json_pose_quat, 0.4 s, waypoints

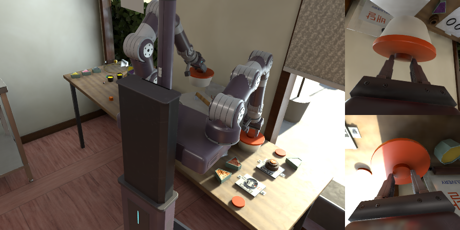R 544 -152 97, 36 3 -93, -8 100 0, 45. L 496 196 390, 76 2 -65, -2 100 0, 44. Base. Camera -704 -522 946, 68 51 -53, 62 -78 5
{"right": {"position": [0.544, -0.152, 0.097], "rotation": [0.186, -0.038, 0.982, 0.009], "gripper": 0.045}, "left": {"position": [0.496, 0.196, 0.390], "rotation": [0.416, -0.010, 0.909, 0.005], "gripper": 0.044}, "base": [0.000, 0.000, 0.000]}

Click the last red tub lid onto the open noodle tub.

{"right": {"position": [0.542, -0.151, 0.074], "gripper": 0.035}, "left": {"position": [0.493, 0.196, 0.392], "rotation": [0.418, -0.010, 0.908, 0.005], "gripper": 0.034}}
